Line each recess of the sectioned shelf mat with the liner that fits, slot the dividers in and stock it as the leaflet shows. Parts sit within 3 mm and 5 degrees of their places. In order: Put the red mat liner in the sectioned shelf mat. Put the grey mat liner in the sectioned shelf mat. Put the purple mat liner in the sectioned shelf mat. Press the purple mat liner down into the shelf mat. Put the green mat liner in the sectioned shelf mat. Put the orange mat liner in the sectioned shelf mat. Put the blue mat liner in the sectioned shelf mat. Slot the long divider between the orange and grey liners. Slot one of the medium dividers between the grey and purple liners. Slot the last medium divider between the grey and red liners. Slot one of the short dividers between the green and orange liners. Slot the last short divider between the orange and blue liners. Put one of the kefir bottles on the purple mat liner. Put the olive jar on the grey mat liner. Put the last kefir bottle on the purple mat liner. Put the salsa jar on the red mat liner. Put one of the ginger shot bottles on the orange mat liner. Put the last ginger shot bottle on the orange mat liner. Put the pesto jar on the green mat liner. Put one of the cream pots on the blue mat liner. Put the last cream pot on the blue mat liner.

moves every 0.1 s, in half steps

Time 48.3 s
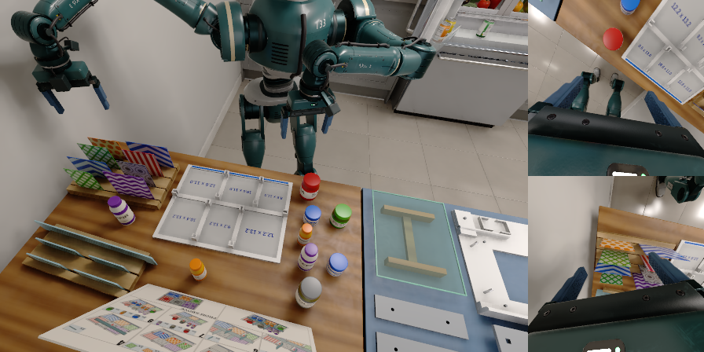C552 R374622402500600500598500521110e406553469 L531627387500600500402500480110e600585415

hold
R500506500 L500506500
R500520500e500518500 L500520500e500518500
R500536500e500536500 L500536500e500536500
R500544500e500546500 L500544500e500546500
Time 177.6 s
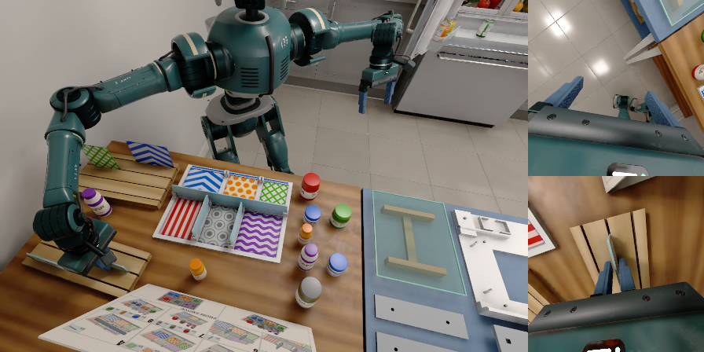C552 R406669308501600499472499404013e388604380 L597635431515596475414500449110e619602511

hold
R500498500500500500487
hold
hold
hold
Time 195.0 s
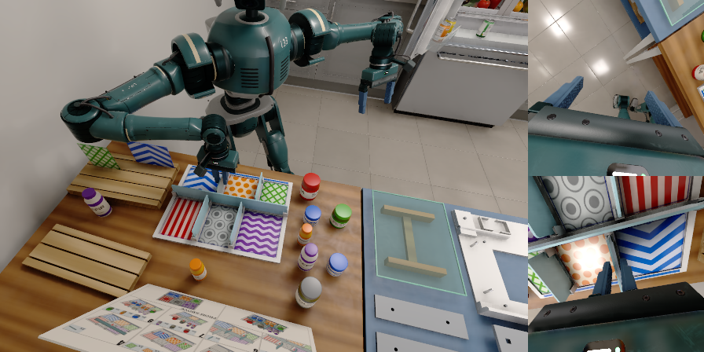C552 R471668374500600500402500520016e396607372 L597635431515596475414500449110e619604510

R500476500
R500452500
R500436500
R502436496
R509446481
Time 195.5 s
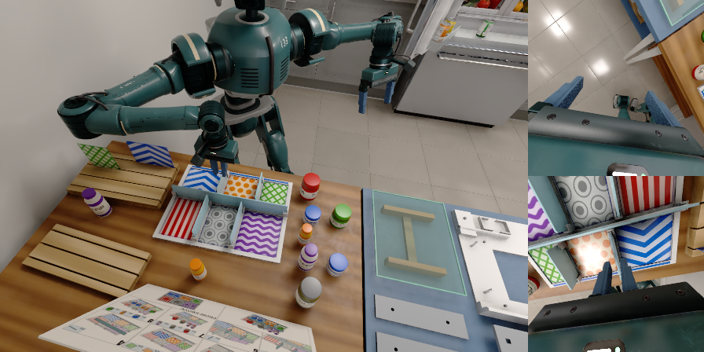C552 R471656374500600499402500520016e396604372 L597635431515596475414500449110e619604510

R520460463
R534468438
R547468417500500500540
R552468407500500500540e556480465
R554470403500500500540
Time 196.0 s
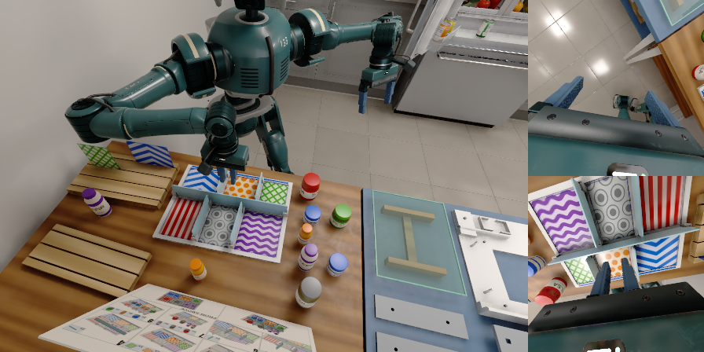C552 R479648360500600500402500520020e406600365 L597635431515596475414500449110e619604510

R554472401498500500537
R556472400
R554474403
R554476405498500498500
R551482409
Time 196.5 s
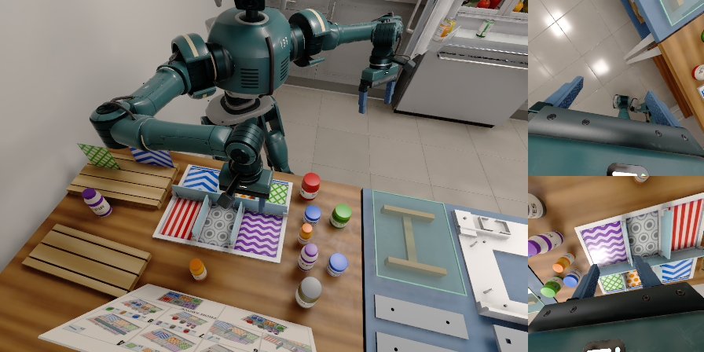C552 R494639332500600501402500520062e425597357 L597635431515596475414500449110e620604510

R545488417
R532504438
R522516459
R509516479
hold
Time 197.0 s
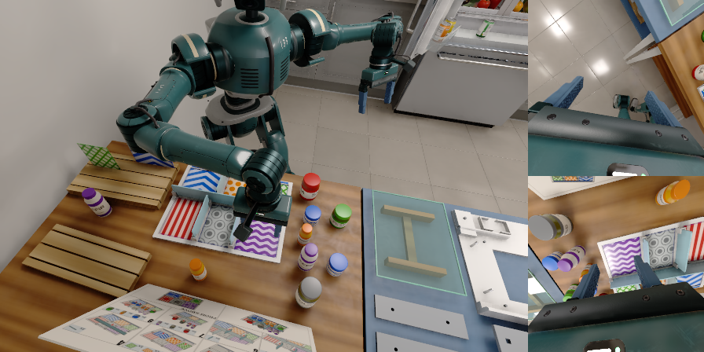C552 R502640318500600500402500520062e438597355 L597635431515596475414500449110e620604510

hold
R500500500
B501501500
B504505500
B510512500
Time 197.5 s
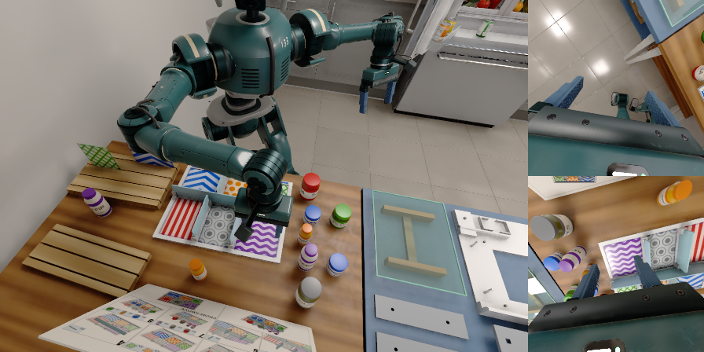C552 R503640318501600500402501520062e438597355 L598635431515596475414500449110e620604510

B518520501
B524527501
B528531501
B528532501
B526530502
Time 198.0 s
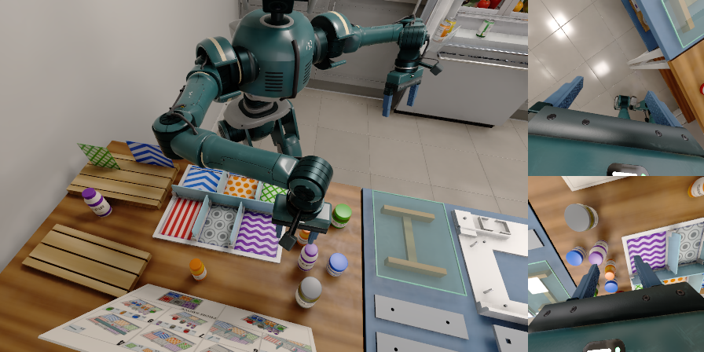C552 R524640314500600500402500520062e456597351 L618636427515596475414500449110e638604507

B522525501
B517519501
B509510500
hold
hold
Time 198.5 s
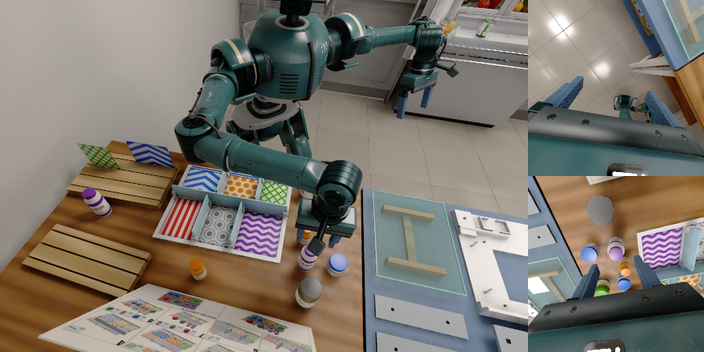C552 R533640312500600500402500520062e468597349 L627636426514596475414500449110e649604505

R496518500 B500500500
R500540500500500500495
R500558498
R496562498
R496564500
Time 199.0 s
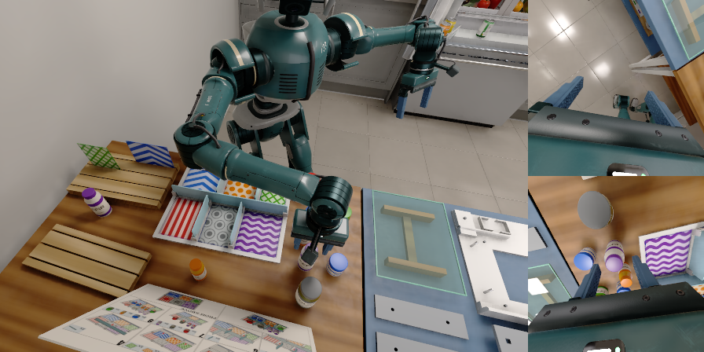C552 R532652312500600500402500520057e467601349 L627635426515596475414500449110e649604505

R500562500
R502552500
R500540500
R500520500
R500508500
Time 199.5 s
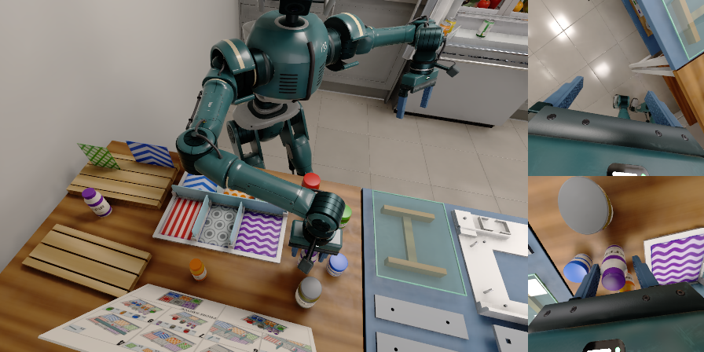C552 R532662312500600500402500520057e466606349 L627635426515596475414500449110e649604505

hold
R500500500500500500472
hold
hold
hold
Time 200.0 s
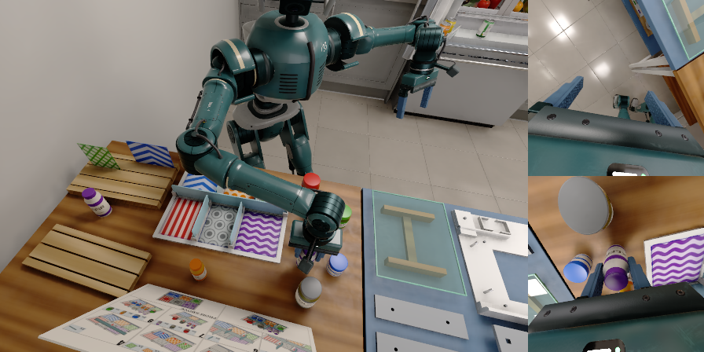C552 R532663312500600500402500520041e466607349 L627635426515596475414500449110e649604505

hold
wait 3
R500494500
R500484500
R500468500
R500452502
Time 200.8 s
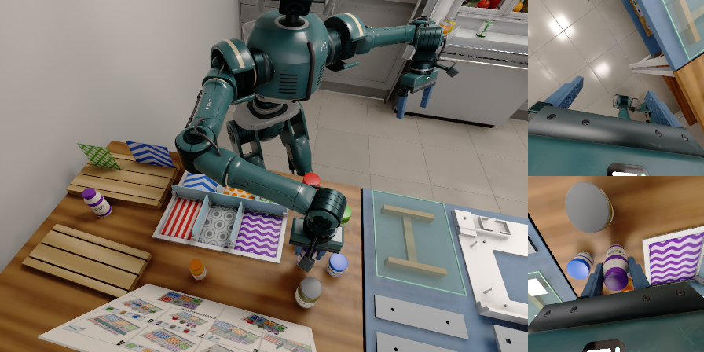C552 R532659312500600500402500520041e466605349 L627635426515596475414500449110e649604505

R498434502
R494424506
R475436519
R456456536
R437480552
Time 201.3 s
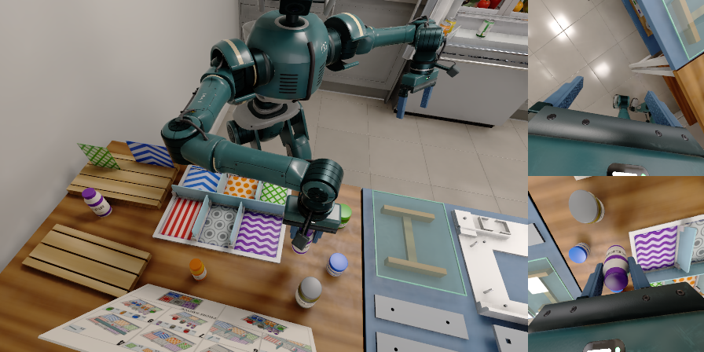C552 R526643318501600499402501520041e461599350 L627635426515596475414500449110e649604505

R425500562
R423516564
R429524560
R448534545
R467542528e465510518
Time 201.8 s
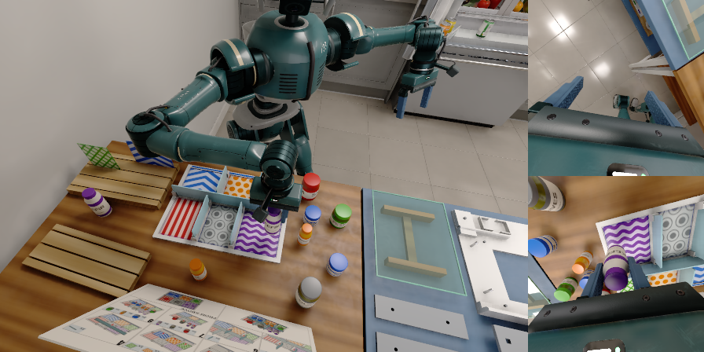C552 R510648331501600499402501520041e440602357 L627635426515596475414500449110e649604505

R487544513e484504509
R496540504e494510502
R500524500e500510500
Re500504500
hold
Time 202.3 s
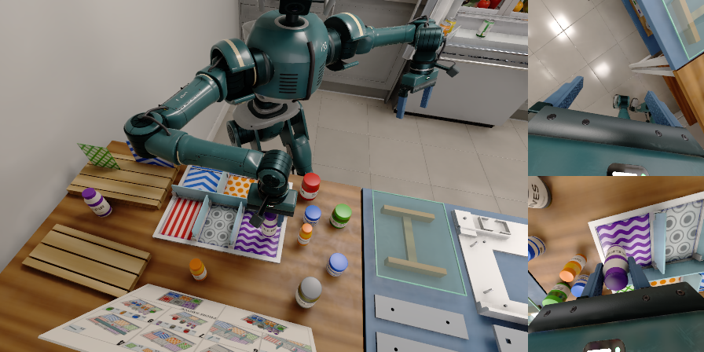C552 R508656332500600499402500520041e437604358 L627636426515596475414500449110e649604505

hold
R502514502
R504528502
R502530502502500500500
R502520500
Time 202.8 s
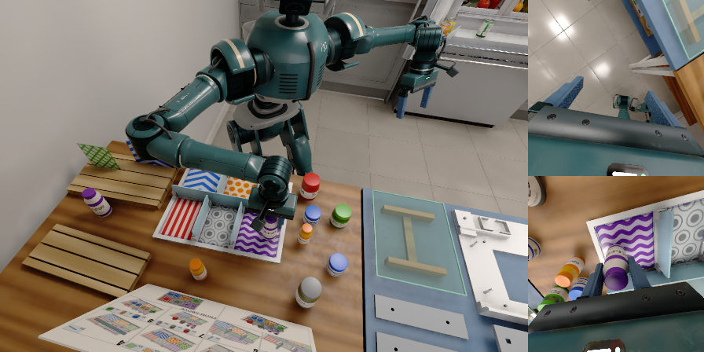C552 R509660333500600500402500520041e438605358 L627635426515596475414500449110e649604505

R500510500
hold
hold
R500502500500500500514
R500502500500500500509
hold
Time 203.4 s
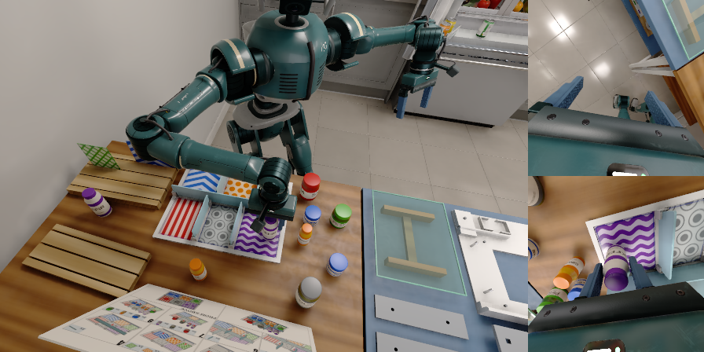C552 R509661333500600500402500520045e438606358 L627635426515596475414500449110e649604505

hold
hold
hold
R500476500
R500452500
R500434500
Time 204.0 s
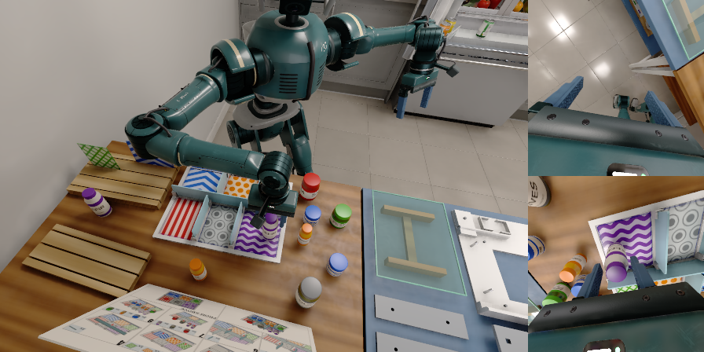C552 R509655333500600500402500520050e438605358 L627635426515596475414500449110e649604505

R500432500
R500436498498498500500
R504444494496494500500
R513462475492488500500e516480493
R524480455488480499500
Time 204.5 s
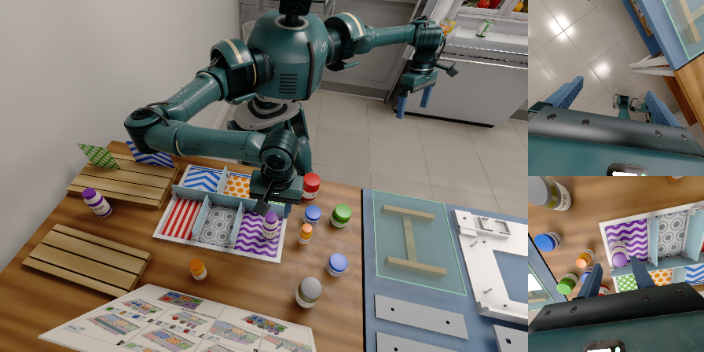C552 R510642331501600497401501515050e440600357 L627635426515596475414500449110e649604505

R534494432482474499500
R541498418480470499521
R547502409478468499500
R549502407478468497500
R547506409478470497500
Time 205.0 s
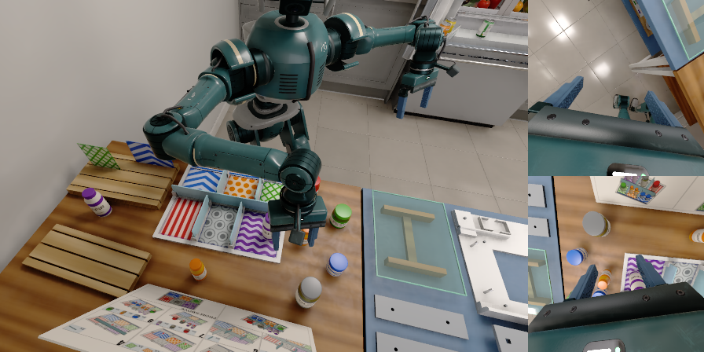C552 R522641307506598479401503486071e451599353 L627635426515596475414500449110e649604505

R543508415478472499500
R536512430480474499500
R527516448484480499500
R514526471490488499500
R505532488494494498500
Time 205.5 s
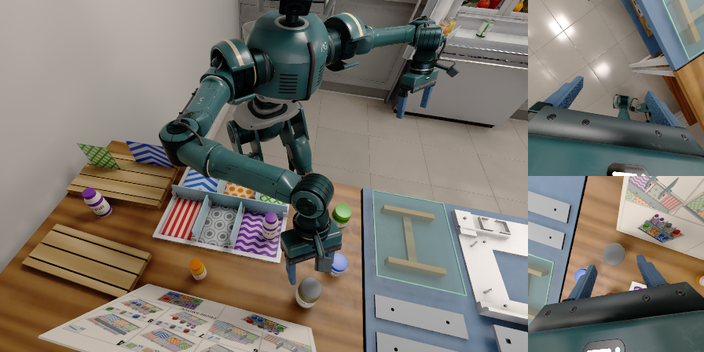C552 R529645294511594468405500469071e459601350 L627635426515596475414500449110e649604505

R502522496
hold
R500500500
hold
R500504498500498500495
R506520494
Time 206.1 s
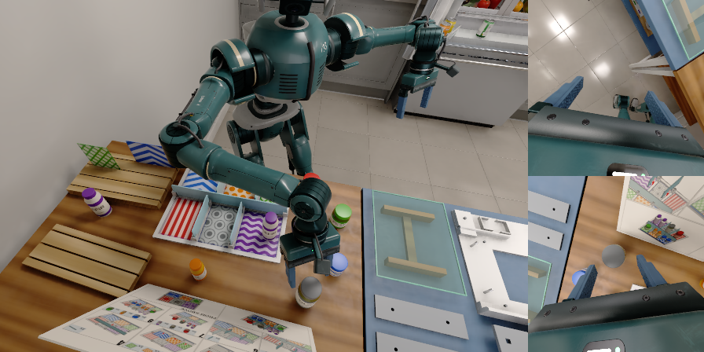C552 R529647293512594467405500468067e459603350 L627635426515596475414500449110e649604505

R511540487e518508495
R511556481
R509560479
R505556482
R505542486
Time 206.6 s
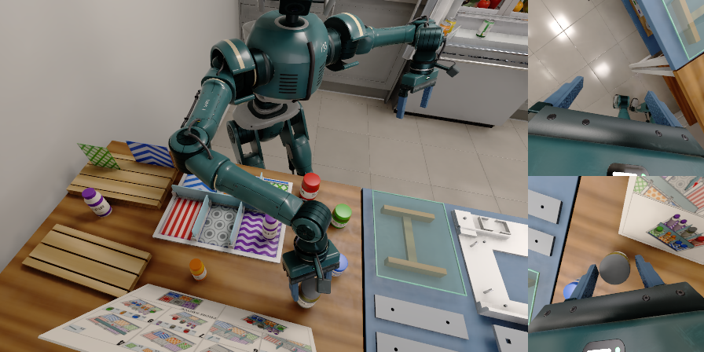C552 R531661289512594468405501467066e463607349 L627635426515596475414500449110e649604505

R502524492
hold
hold
R500498500500500500473
hold
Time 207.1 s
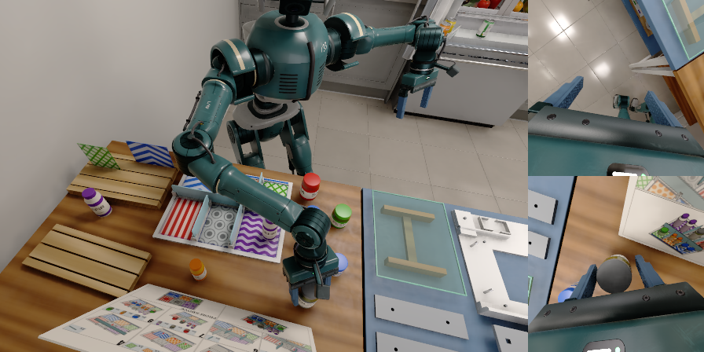C552 R531664288512594468405500467066e464608349 L627635426515596475414500449110e649604505

hold
hold
hold
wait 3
R500494500
R500486500
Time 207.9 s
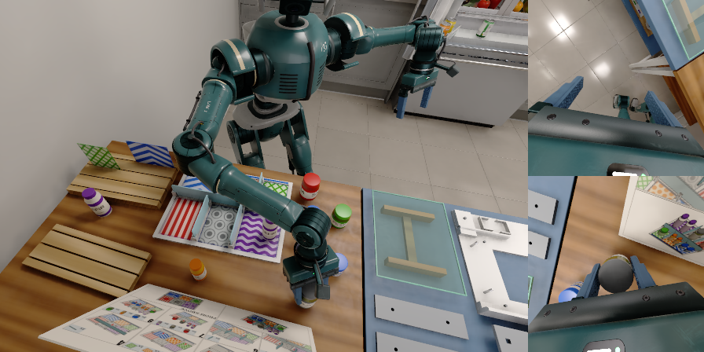C552 R531663288511594468405500467051e464608349 L627635426515596475414500449110e649604505

R500470500
R498460502500498500500
R487460513500494500500
R471466526500492500500
R450472541500488500500
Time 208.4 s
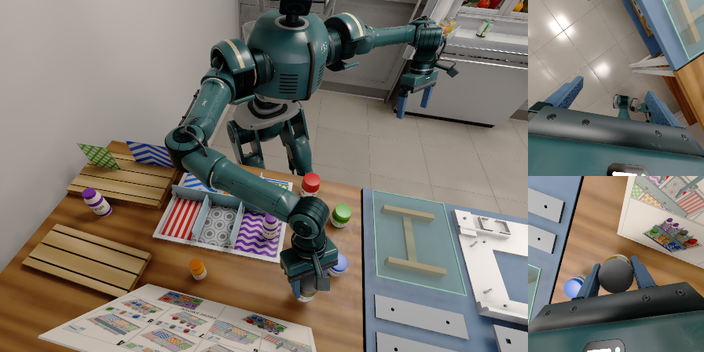C552 R530656290512594468406500465051e459605350 L627636426515596475414500449110e649604505

R435474556500484500500
R425476564500482500500
R422478568502482500500
R422480568502482500500
R422478568502482500500
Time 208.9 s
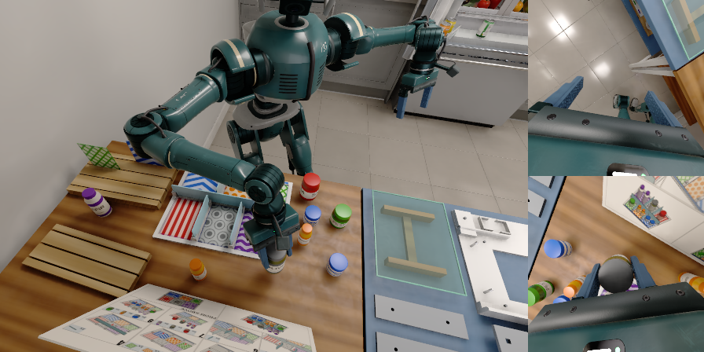C552 R510649307517594470413500450051e435604360 L627635426515596475414500449110e649604505

R422478568502482500500
R420480569502482500500
R420480569500482500500
R422482568500480500500
R424484568502480500500
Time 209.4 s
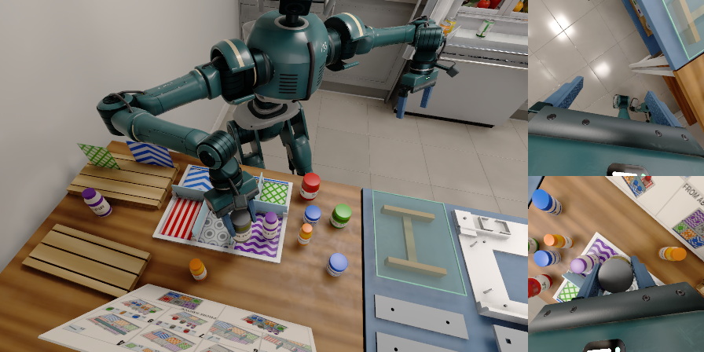C552 R489644324522594473423500437051e414605379 L627635426515596475414500449110e649604505

R425492564502482500500
R433506558500484500500e453512585 Le502500500
R445524549500484500500
R466544530502486500500
R485560513502492502500
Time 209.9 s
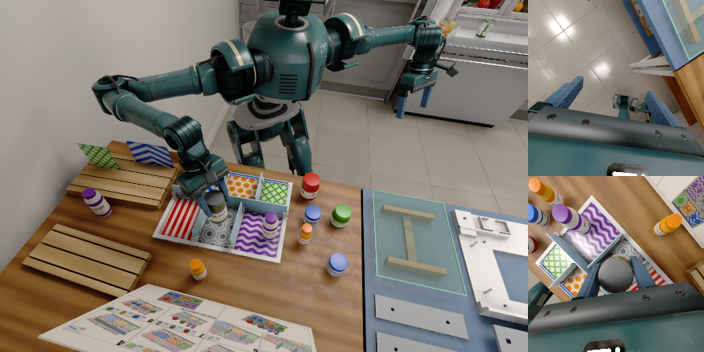C552 R474647337526594476432500427051e403607399 L627635426515596475414500449110e649604505

R496558504500496502500
R500544502500498500500
R498522500
hold
hold
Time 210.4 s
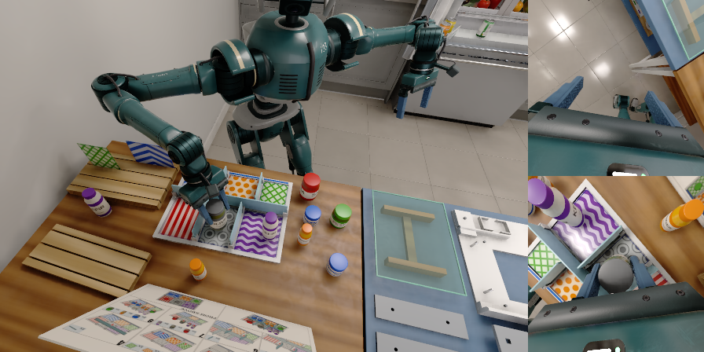C552 R473658338526594478434500425051e403606400 L627635426515596475414500449110e649604505

hold
R502508504
R504518506
R504520506500498500500
R502514502
R500508500
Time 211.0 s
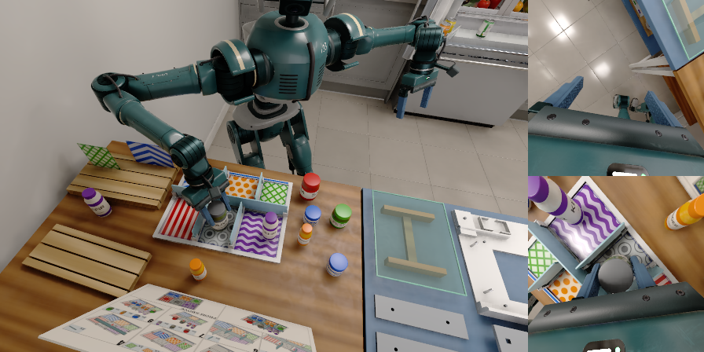C552 R474662339526594478435500424051e403606400 L627635426515596475414500449110e649604505

hold
hold
R500500500500500500514
R500500500500500500509
hold
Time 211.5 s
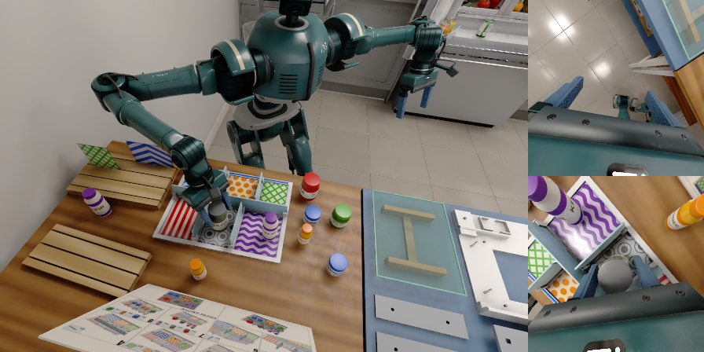C552 R474662339526594478435500424060e403606400 L627635426515596475414500449110e649604505

hold
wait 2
R494482504
R489460511
R485444513e495508524
R485438515e493512520
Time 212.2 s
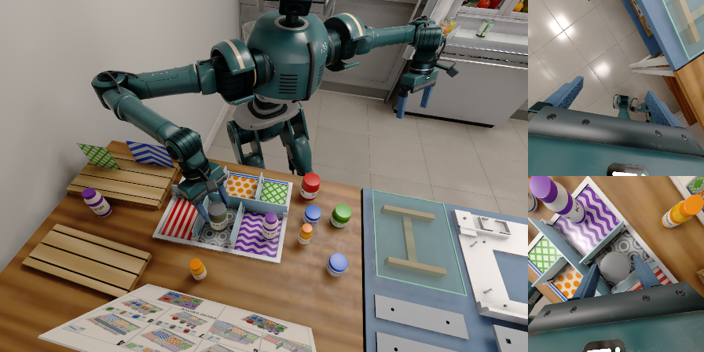C552 R472657340526594478435500424060e402606403 L627635426515596475414500449110e649604505

R487438513
R486446507502498502500
R478460493502496506500
R463472478504492508500
R442480463507490510500
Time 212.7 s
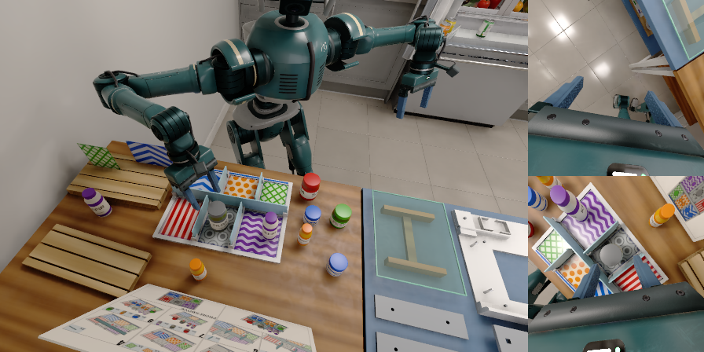C552 R466642340524595480437499422060e401607404 L627635426515596475414500449110e649604505

R425484450509488512504
R415488445509486514500
R413488443509486516500
R411490443509486516497
R411490443507486516500
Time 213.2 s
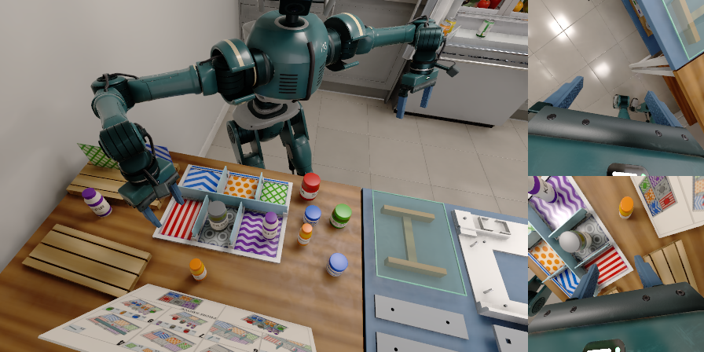C552 R447639328516598489446499416063e404605396 L627635426515596475414500449110e649604505

R413490443507486516500
R415494445507486516500
R421500448507488514500
R427506454507488514500
R446514465505490512500
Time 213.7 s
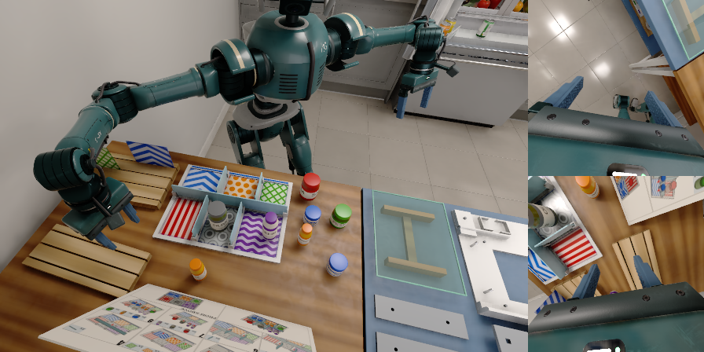C552 R423638313504600498458500409061e410604385 L627635426515596475414500449110e649604505

R467520478503494510500
R483514489
hold
hold
hold
hold
